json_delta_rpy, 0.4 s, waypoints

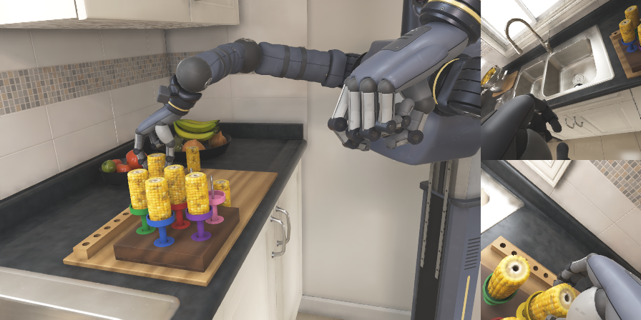R 667 -57 175, 0 0 -100, 84 -54 0, 35, tips 15 20 124, 24 70 125, 6 71 125, -11 43 56, -22 42 51. L 440 441 308, 0 0 -100, -99 17 0, 6, tips 17 -32 106, 18 -63 108, 7 -43 74, -10 -40 66, -22 -39 60. Base. Camera 684 791 437, -23 -92 -31, -96 26 -6

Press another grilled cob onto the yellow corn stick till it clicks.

{"right": {"position": {"x": 2.5, "y": 1.4, "z": -6.0}, "rotation": {"roll": 0.1, "pitch": 0.3, "yaw": -0.6}, "grip": 0.22, "thumb": {"thumb_x": 2.3, "thumb_y": 25.1, "thumb_z": -6.4}, "index": {"index_x": -1.3, "index_y": -10.4, "index_z": -2.4}, "middle": {"middle_x": -0.2, "middle_y": -12.9, "middle_z": -4.5}, "ring": {"ring_x": 0.7, "ring_y": -0.5, "ring_z": 0.6}, "little": {"little_x": 0.6, "little_y": -0.7, "little_z": 0.3}}, "left": {"position": {"x": 0.9, "y": 0.6, "z": -0.9}, "rotation": {"roll": -0.3, "pitch": -0.3, "yaw": -0.4}, "thumb": {"thumb_x": 0.0, "thumb_y": -0.1, "thumb_z": 0.0}, "index": {"index_x": 0.2, "index_y": 0.4, "index_z": 0.4}, "middle": {"middle_x": 0.0, "middle_y": -0.2, "middle_z": -0.4}, "ring": {"ring_x": 0.0, "ring_y": 0.0, "ring_z": -0.4}, "little": {"little_x": -0.1, "little_y": -0.5, "little_z": -0.7}}, "base": {"forward": -0.5, "left": 0.0, "turn_left": 0.1}}
